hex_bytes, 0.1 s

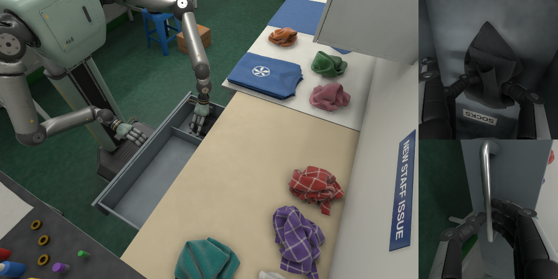R -372 909 636, 78 43 -46, 38 -90 -20, 6, tips 0 -11 143, 23 13 148, 0 12 148, -23 12 147. L -80 936 780, -10 98 -19, 44 21 87, 20, tips 0 20 142, 23 -88 140, 0 -18 143, -23 -94 136. Base. Camera 1592, -4 81 59, 100 4 0

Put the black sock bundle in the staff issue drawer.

800800800800800800FFF8008008008008008008008008008008008007FE7F57DB7E78017FCD528008008008008008008007F0809800814805800800800
